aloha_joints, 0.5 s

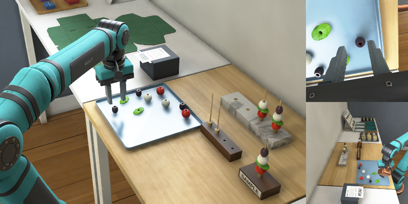R joints -41 -26 122 0 84 -49, 308 215 61, 1 -1 -100, -100 0 -1, 35. Camera -93 -864 834, 37 74 -57, 90 -44 0
[-0.721, -0.460, 2.128, -0.009, 1.474, -0.851, 0.32]

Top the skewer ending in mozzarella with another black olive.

[-0.738, -0.459, 2.157, 0.001, 1.443, -0.834, 0.32]
